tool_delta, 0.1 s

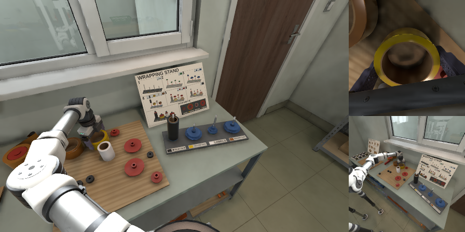R -396 622 507, 0 100 1, 20 -1 98, 99. Base. Camera 658, 0 67 74, 100 0 0

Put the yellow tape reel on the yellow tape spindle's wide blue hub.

R497503476500500502494 B500500500
